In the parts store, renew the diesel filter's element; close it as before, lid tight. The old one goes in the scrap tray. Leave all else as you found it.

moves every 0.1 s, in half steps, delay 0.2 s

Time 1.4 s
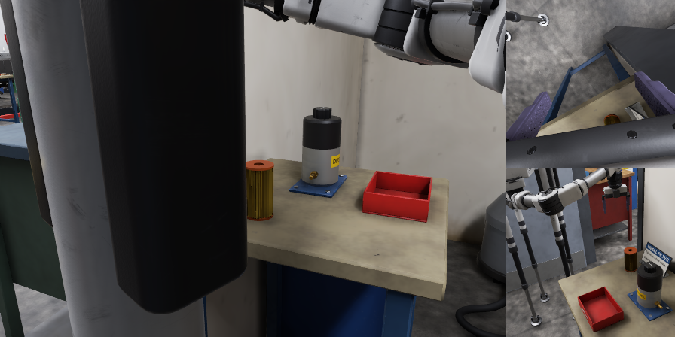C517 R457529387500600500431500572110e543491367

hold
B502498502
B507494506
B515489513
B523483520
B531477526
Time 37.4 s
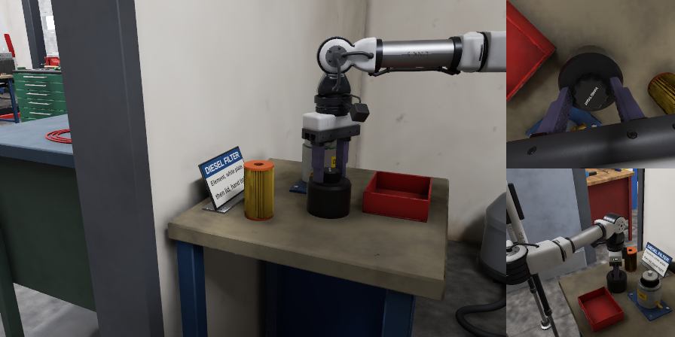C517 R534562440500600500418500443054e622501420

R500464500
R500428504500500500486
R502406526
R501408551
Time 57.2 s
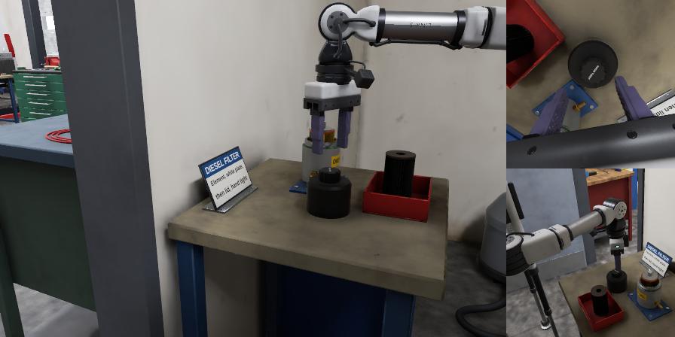C517 R535549441500600500422500438062e622495420

hold
R500530500
R501558497500500500489
R501566497
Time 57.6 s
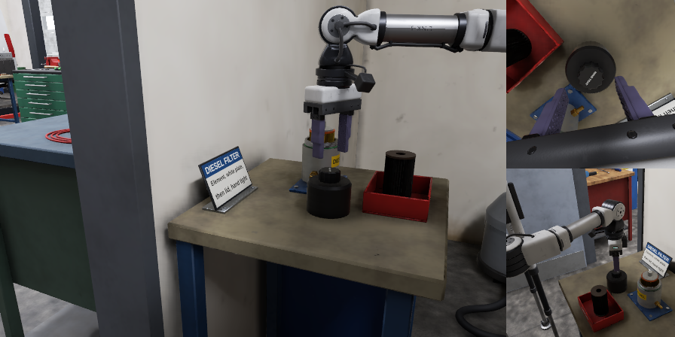C517 R534551440500600500422500438062e622496420

R500548500
R501526502
R500510500
hold
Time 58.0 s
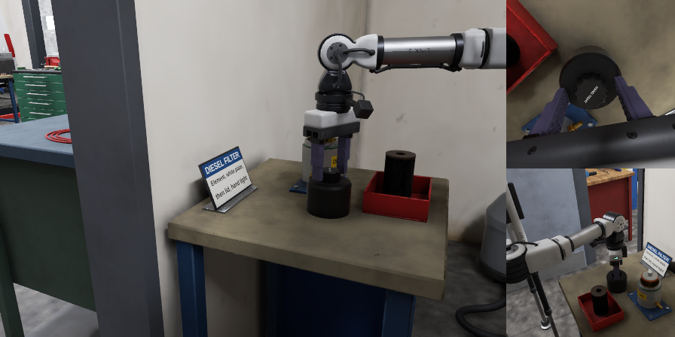C517 R535561440500600500422500438051e623501420

R500500500500500500460
R500498500500500500460
R500498500500500500490
R500500500500500500490
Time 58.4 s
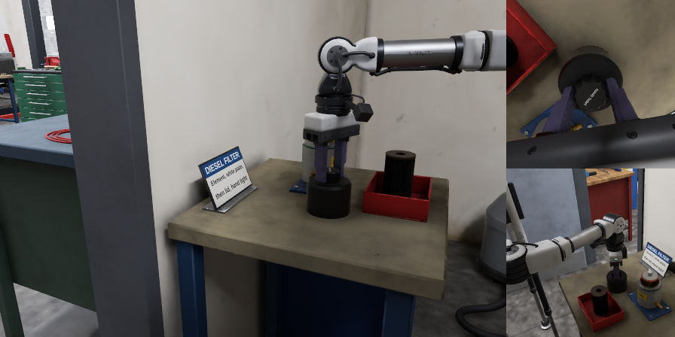C517 R535562440500600500422500438041e623501420

R500500500500500500490
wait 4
R500464500
R499426503
R500396509
R501390520
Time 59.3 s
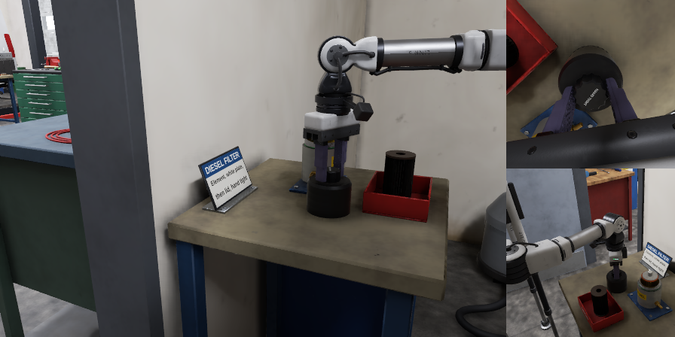C517 R534557440500600500422500438041e623497420

R502390535e487454497
R503396550
R503406568
R504418583
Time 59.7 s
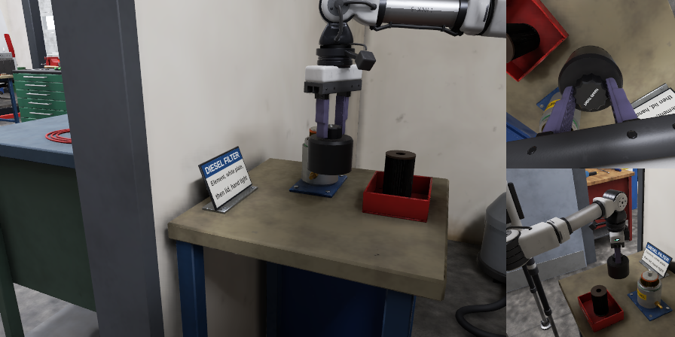C517 R535535445500600500422500438041e620487420

R503436595
R505456603
R505486603
R504516592
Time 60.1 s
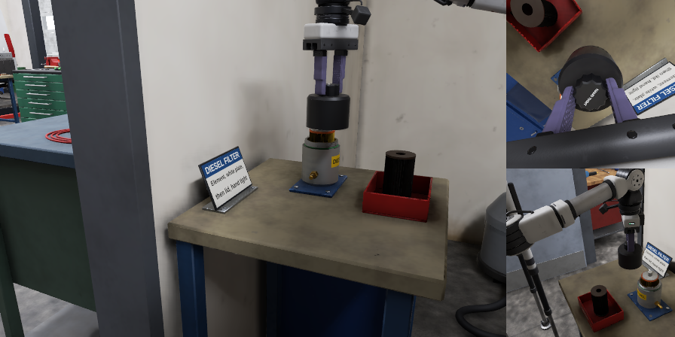C517 R536519463500600499422499438041e611480419

R503554559
R501578524
R503572505
R500548500
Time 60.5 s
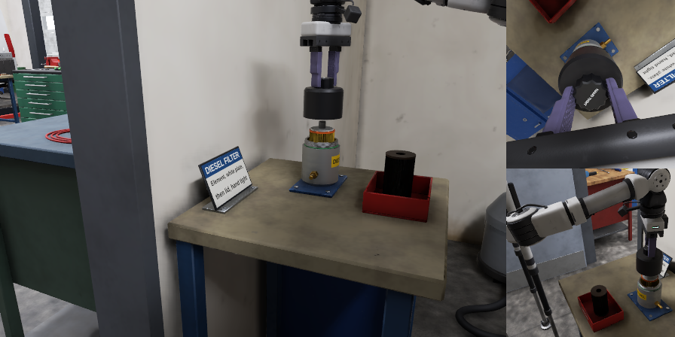C517 R537524478500600499422499438041e604484420

R499530498
R499522498
R500512500
hold
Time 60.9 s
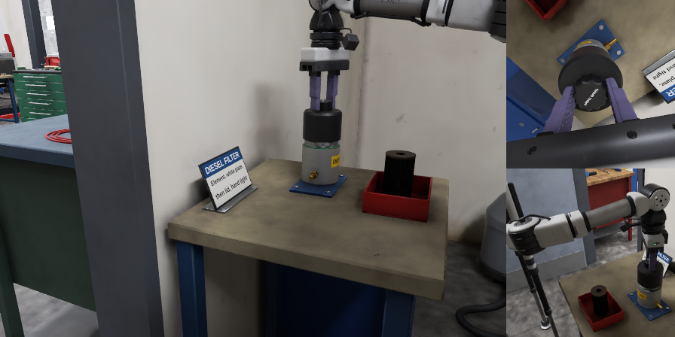C517 R537534478500600500422500438041e605488421

hold
R500502500500548500500
R501502502500598500500
R501502502499624498500
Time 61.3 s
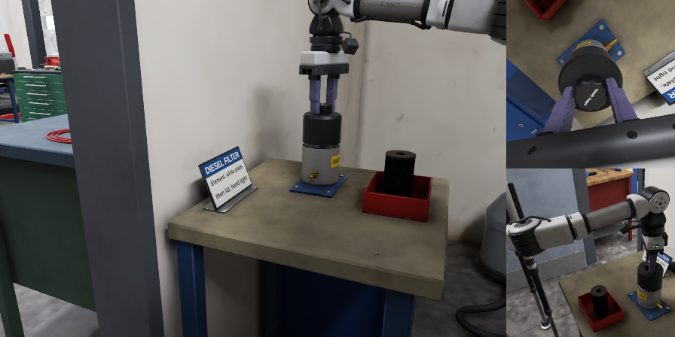C517 R537535478500600500420500439041e605488421

R501502502499626498500
R500502500499626498500
R500502500499626498500
R500502500499626498500
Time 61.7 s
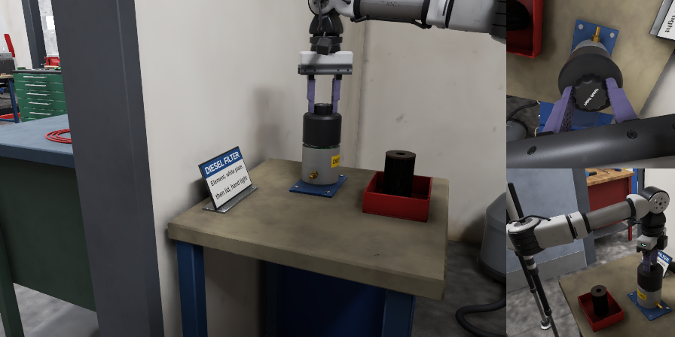C517 R537535478500600500402500521041e605487421

R500502500497626499500
R500502500497626499500
R500502500497626499500
R500502500498626501500
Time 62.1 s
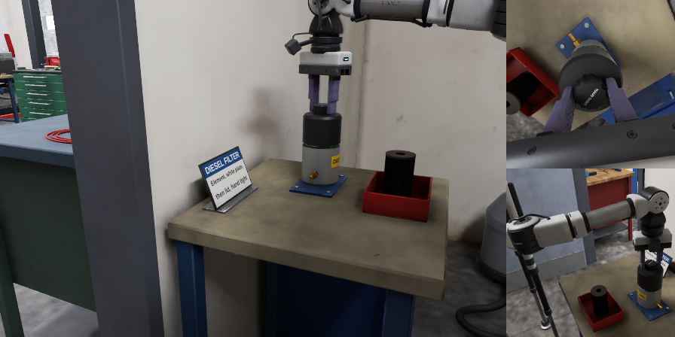C517 R537535478500600501455499589041e606486420

R500502500498626501500e498502501
R500502500498626501500
R500502500498626501500
R500502500498626501500
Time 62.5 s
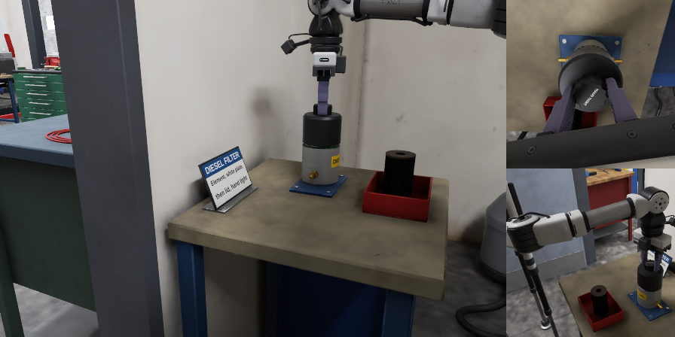C517 R537535478500600501541499591041e605486420

R500502500498626501500
R500502500498626501500
R500502500498626501500
R500502500498626501500
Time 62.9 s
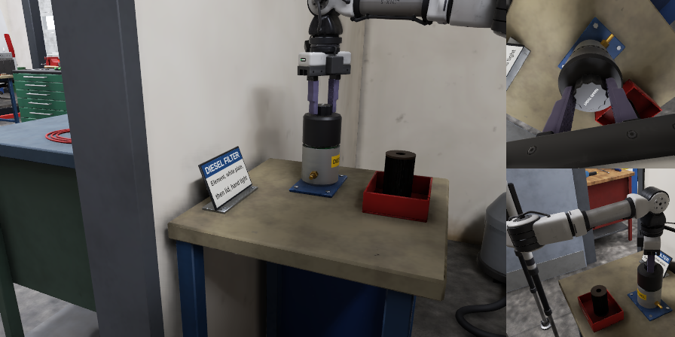C517 R537535478500600501597499526041e605485420

R500502500498626501500
R500502500498626501500
R500502500500626500500
R500500500500626500500e502498499
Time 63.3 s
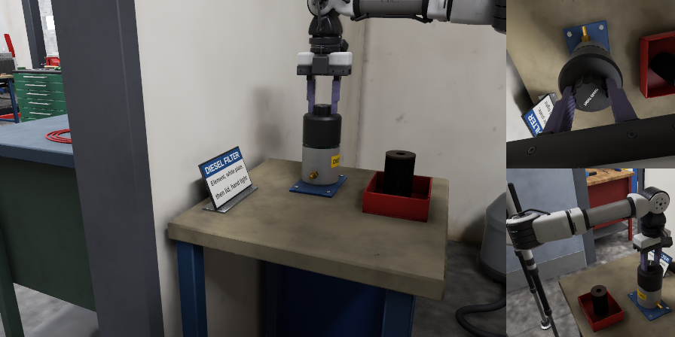C517 R537535478500600500581500441041e605483420

R500500500500626500500
R500500500500626500500
R500500500500616500500
R500500500500576500500
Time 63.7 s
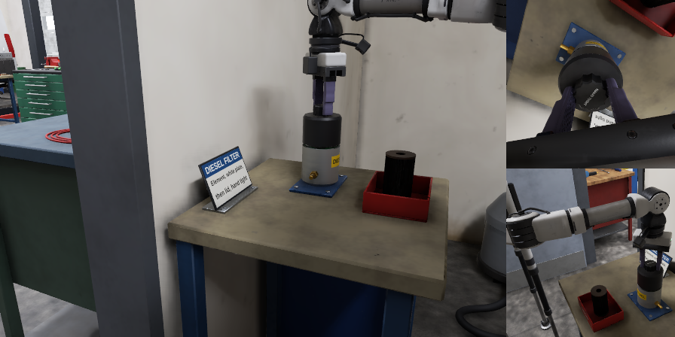C517 R537535478500600500505500400041e605482420

hold
hold
R500498500500500500500
R500500500500500500510
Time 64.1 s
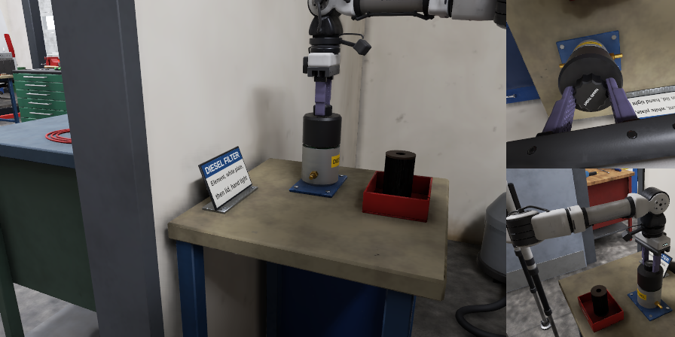C517 R537535478500600500461500408041e605482420

hold
hold
hold
R500500500500492500500
R500500500500450500500
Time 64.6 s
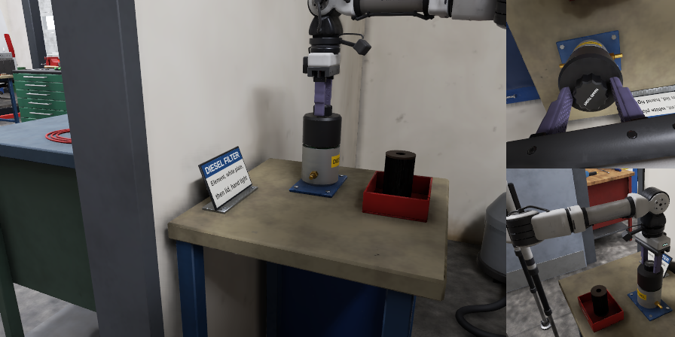C517 R537535478500600500461500408051e605482420

R500500500500406500500
R500500500500380500500
R500500500501374502500
R500500500501372502500
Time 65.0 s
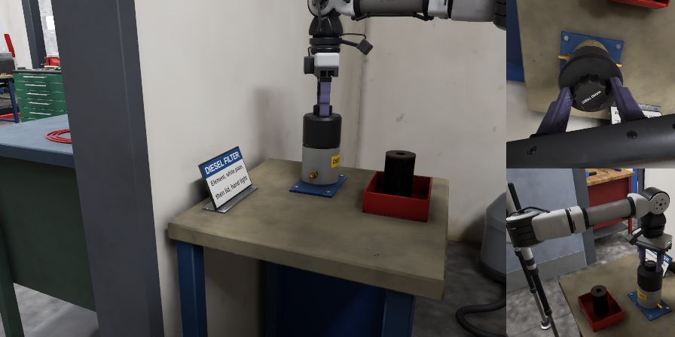C517 R537535478500600500515500401051e605483420

R500500500500372500500
R500500500500374500500
R500500500500374500500
R500500500500374500500
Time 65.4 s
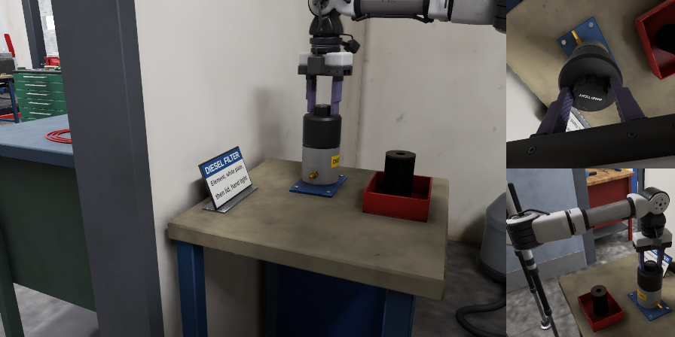C517 R537535478500600500587500450051e605484420

R500500500500372500500
R500500500501372502500
R500500500501374502500
R500500500500374500500
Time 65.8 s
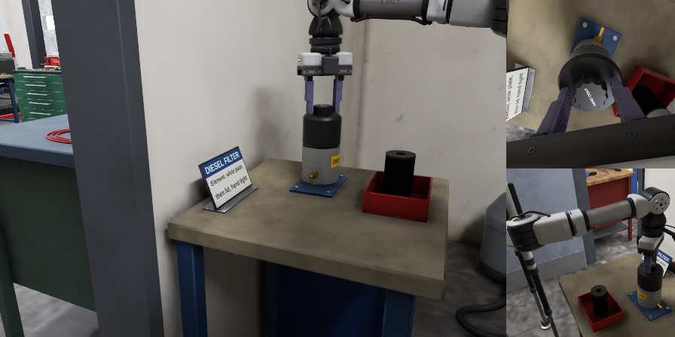C517 R537535478500600500588500547051e605485420

R500500500500374500500
R500500500500374500500
R500500500501374502500
R500500500500372500500
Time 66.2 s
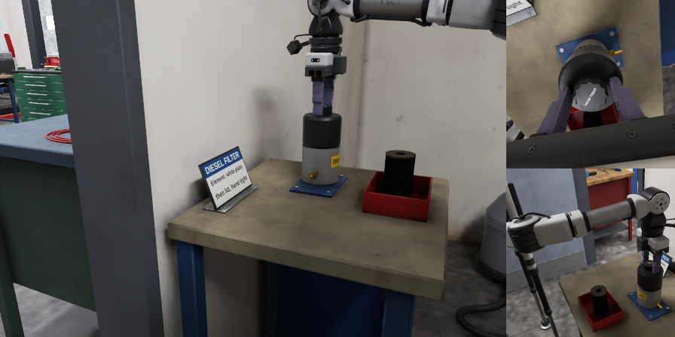C517 R537535478500600500530500596051e605486420

R500500500500372500500
R500500500500374500500
R500500500500382500460
R500500500500422500460
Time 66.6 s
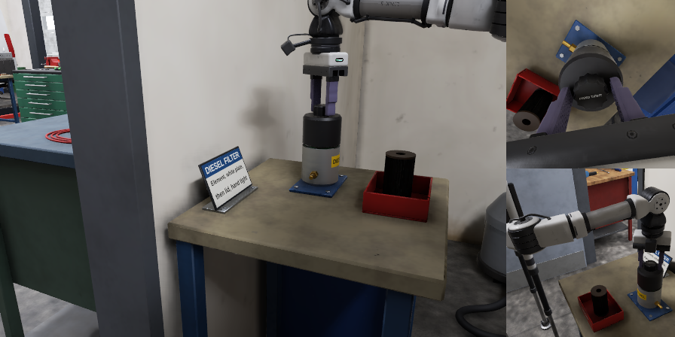C517 R537535478500600500444500583051e605487420

R498500501500468500460
R500500500500494500460
R500500500500500500490
R500500500500502500490
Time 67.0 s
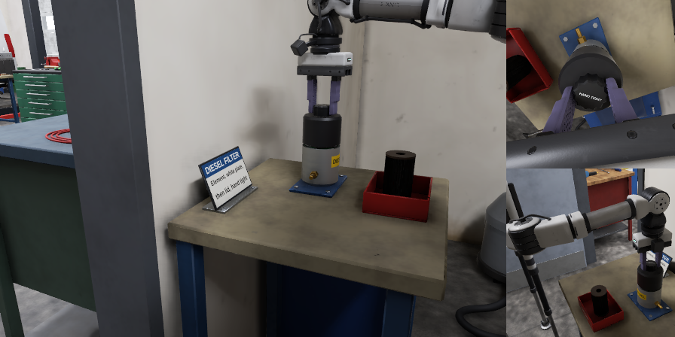C517 R537535478500600500419500558040e605487421

R500500500500510500490
R500500500500550500500
R500500500500596500500
R500500500500622500500
R500500500500626500500
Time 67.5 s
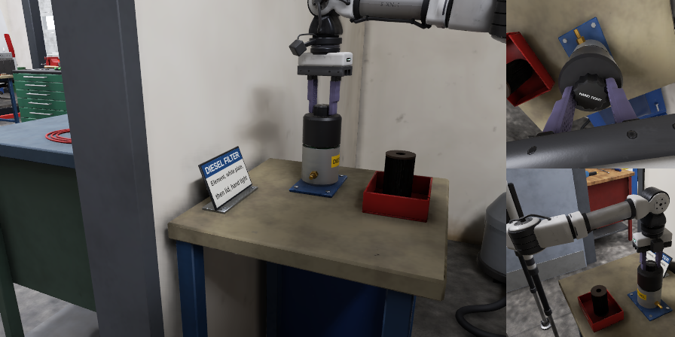C517 R537535478500600500434500575040e605487420

R500500500500626500500
R500500500500626500500e500500500
R500500500500626500500
R500500500500628500500
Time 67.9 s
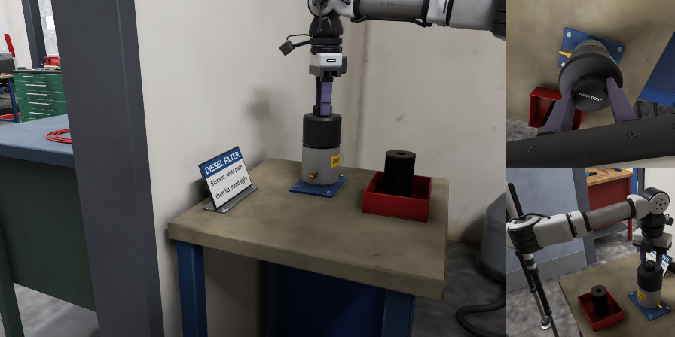C517 R537536478500600500517500599040e605486420

R500500500500628500500
R500500500500628500500
R500500500500626500500
R500500500500626500500
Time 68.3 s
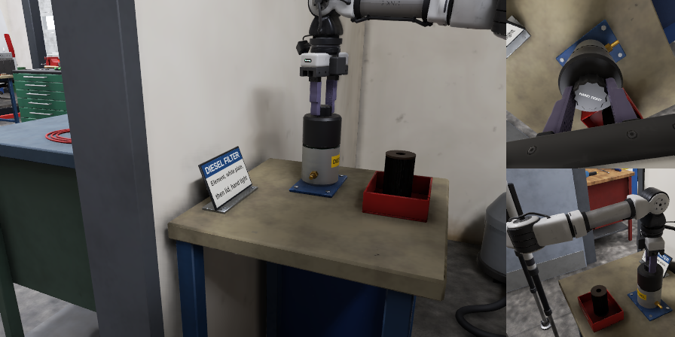C517 R537536478500600500588500548040e606485420

R500500500498626501500
R500500500498628501500
R500500500498628501500e498498501
R500500500498626501500
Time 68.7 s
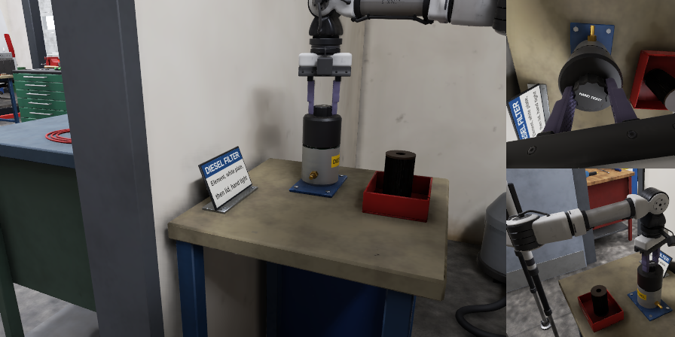C517 R537536478500600500592500462040e606484420

R500500500498626501500
R500500500498628501500
R500500500498628501500
R500500500498618501500
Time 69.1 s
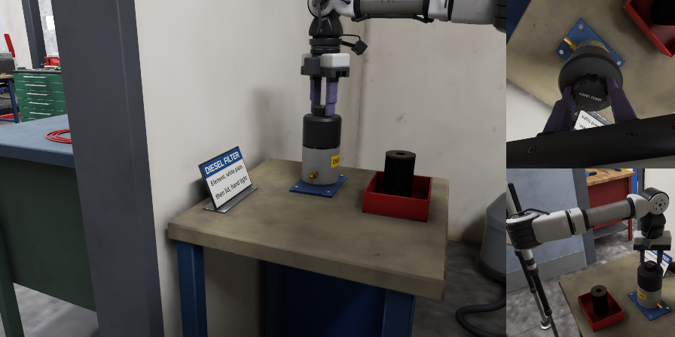C517 R537536478500600501528500404040e605483420

R500500500498576501500
R500500500498532501500
hold
hold
